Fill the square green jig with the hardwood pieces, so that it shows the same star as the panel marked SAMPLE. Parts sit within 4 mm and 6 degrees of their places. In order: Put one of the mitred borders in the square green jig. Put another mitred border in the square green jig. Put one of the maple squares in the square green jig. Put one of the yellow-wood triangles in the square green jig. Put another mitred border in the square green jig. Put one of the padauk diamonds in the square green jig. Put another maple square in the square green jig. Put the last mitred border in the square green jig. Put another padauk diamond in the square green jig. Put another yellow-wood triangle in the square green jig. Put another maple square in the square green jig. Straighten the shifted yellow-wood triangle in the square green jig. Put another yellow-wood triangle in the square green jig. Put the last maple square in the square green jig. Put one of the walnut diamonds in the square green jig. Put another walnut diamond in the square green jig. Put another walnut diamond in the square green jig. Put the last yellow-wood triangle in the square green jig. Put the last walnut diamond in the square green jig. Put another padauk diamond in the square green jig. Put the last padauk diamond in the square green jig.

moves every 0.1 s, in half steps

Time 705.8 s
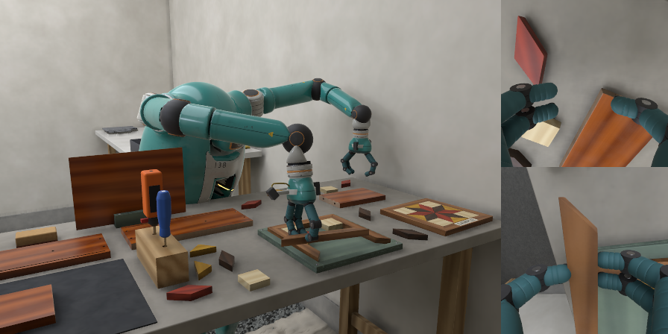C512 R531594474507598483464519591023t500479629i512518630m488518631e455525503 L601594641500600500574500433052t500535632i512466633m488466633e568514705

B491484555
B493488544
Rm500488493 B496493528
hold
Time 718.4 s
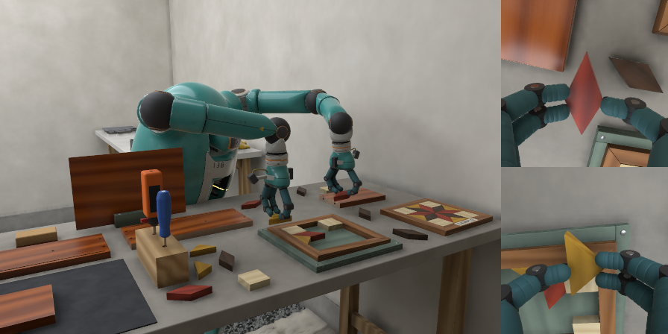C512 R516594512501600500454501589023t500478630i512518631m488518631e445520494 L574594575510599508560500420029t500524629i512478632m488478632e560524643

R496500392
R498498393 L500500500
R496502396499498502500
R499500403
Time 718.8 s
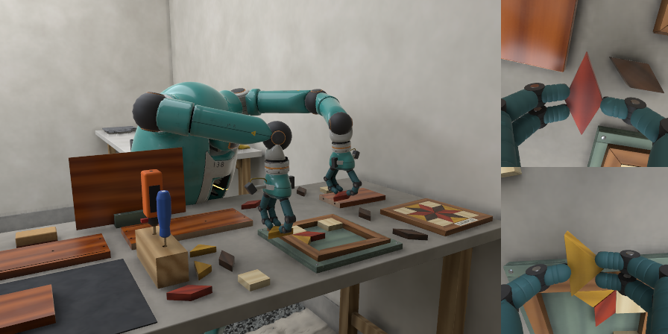C512 R515594489501600499452501588023t500478630i512518631m488518631e442521493 L574594575510599508560500420029t500524629i512478632m488478632e560524643

R499500417
R499500433498498499500
R499498448 Lt500487493i500512494m500512494
R499500467
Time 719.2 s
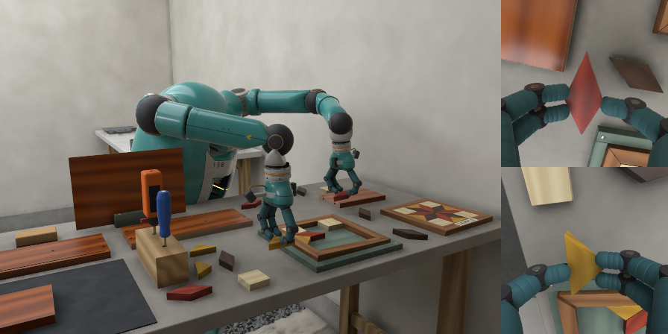C512 R515594473502600499451501587023t500478630i512518631m488518631e444523493 L574594575510599508560500420029t500524629i512478632m488478632e560524643

hold
hold
hold
hold
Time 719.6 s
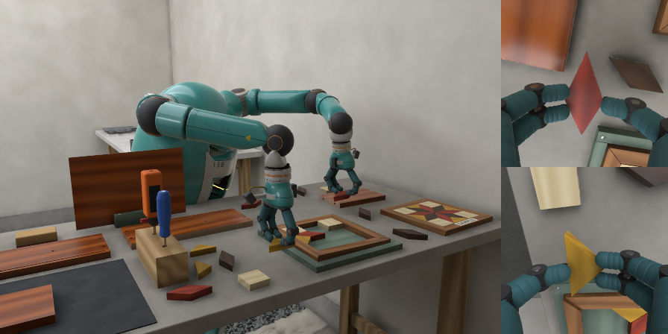C512 R515594471502600499451502587023t500478630i512518631m488518631e444524493 L574594575510599508560500420029t500524629i512478632m488478632e560524643

B501502500
B504507500
B507514500
B510521500
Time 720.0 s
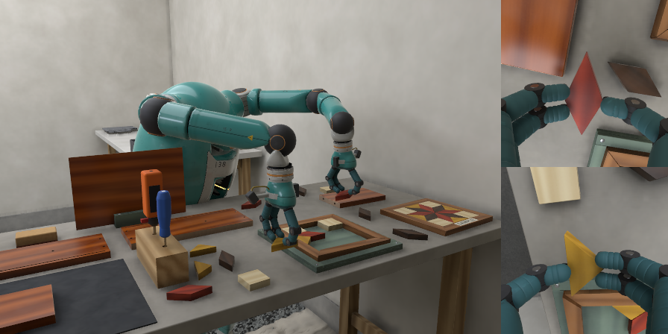C512 R518594473502600499451502587023t500478630i512518631m488518631e447524495 L576594576511599508560500420029t500524629i512478632m488478632e563524645

B513526500
B515530500
B516532500
B517532501
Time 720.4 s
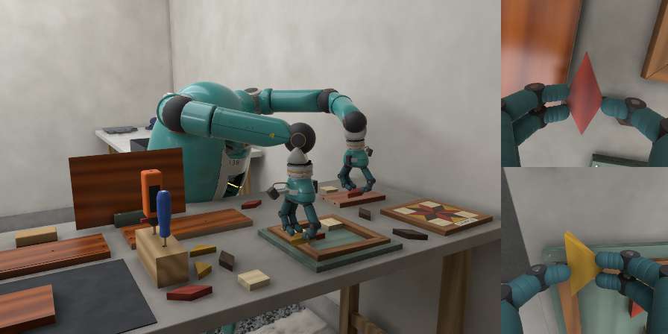C512 R528594480502600499451502587023t500478630i512518631m488518631e459524503 L587594583510599508560500420029t500524629i512478632m488478632e575524653

B516531501
B514527500
B511522500
B507516500
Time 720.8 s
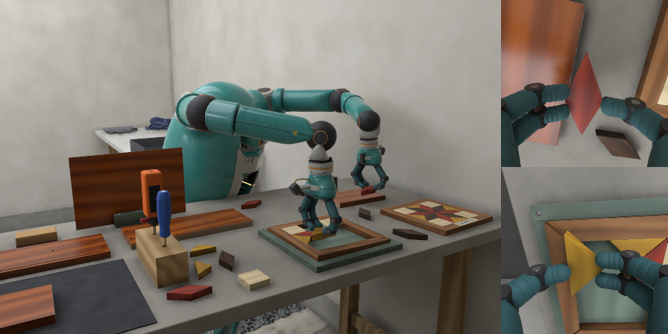C512 R542594489501600499451502587023t500478630i512518631m488518631e471524510 L601594592510599508560500420029t500524629i512478632m488478632e586524661

B504508500
hold
hold
R498500496502500501500
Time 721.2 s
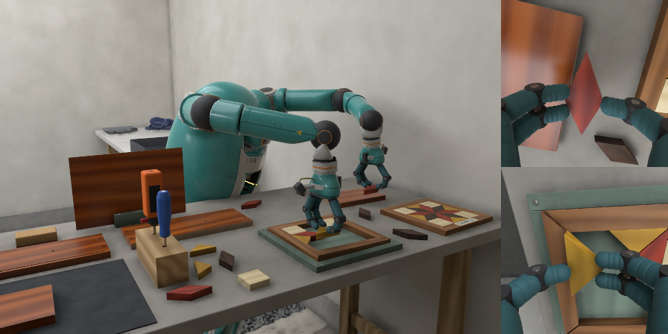C512 R544594490502600499451502587023t500478630i512518631m488518631e473524512 L602594593510599508560500420029t500524629i512478632m488478632e588524662

hold
hold
R502500501 Lt500487494i500513493m500513493
hold
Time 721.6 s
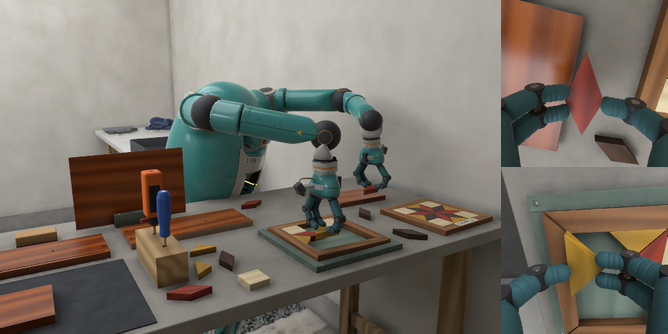C512 R544594490501600499451501587023t500478630i512518631m488518631e473524512 L602594593510599508560500420029t500524629i512478632m488478632e588524662

hold
hold
R514506508
R528512515498500499500
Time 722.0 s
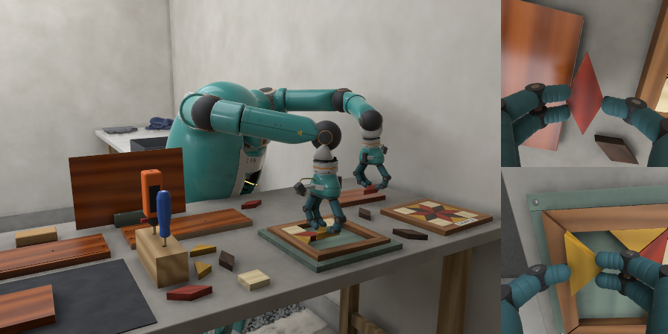C512 R545595490501600499451501587023t500478630i512518631m488518631e474524512 L602594593510599508560500420029t500525630i512479631m488479631e588524662

R538518519498498496500
R541518521
R540518522499500497500
R535514519498500496500
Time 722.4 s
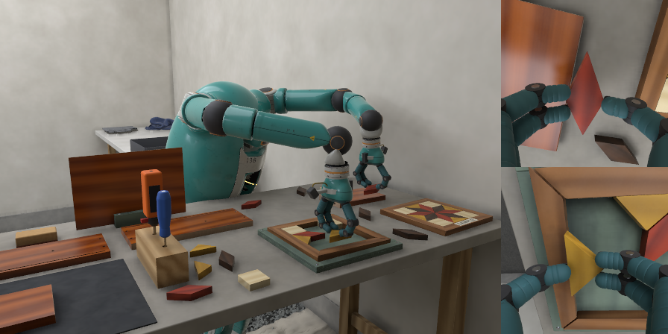C512 R554599495503600498451503587023t500478630i512518631m488518631e481527514 L602594593510599508560500420029t500525630i512479631m488479631e588524662

R527512514
R517510511 Li500511495m500511495
R509510505
R503512502
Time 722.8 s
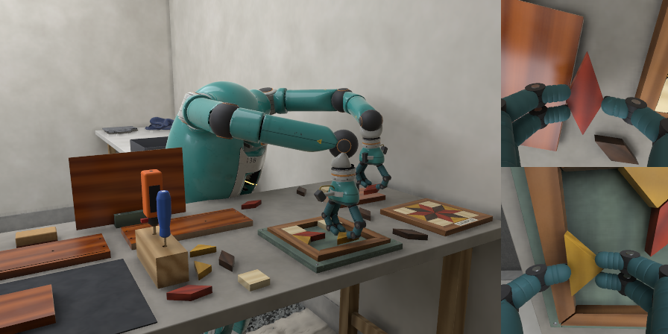C512 R558601497504600498451504587023t500478630i512518631m488518631e484529515 L602594593510599508560500420029t500525630i512479631m488479631e588524662

R500514500
R500514500
R500512500
R500508500
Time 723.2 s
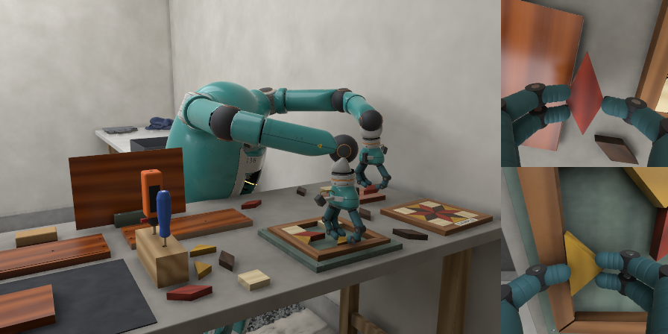C512 R558604497504600498451504587023t500478630i512518631m488518631e485531516 L602594593510599508560500420029t500525630i512479631m488479631e588524662

R501506498
R502504497
R502502497
hold
